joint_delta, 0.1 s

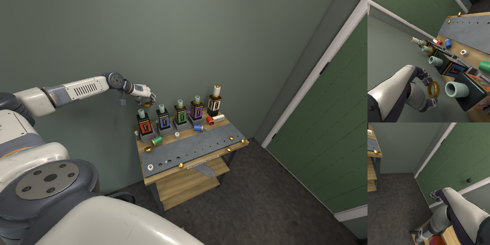R joints -2 142 -33 122 -31 7 162, 427 -456 270, 0 0 -100, 100 0 0, 96, tips 15 -12 123, 21 106 124, 4 106 125, -13 107 122, -28 104 102. L joints 68 91 -76 93 106 -39 -55, 527 546 207, 29 26 -92, -75 66 -5, 39, tips 15 -17 124, 24 -74 125, 6 -70 125, -10 -42 57, -22 -41 51. Torso joints 728. Base. Head 32 44. Camera 119 43 643, 61 38 -69, 53 -85 0

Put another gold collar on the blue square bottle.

R499500500500500500500500 L523483541579351459709485t501492499i499505499m500503499r500500500l501501501 B500500500
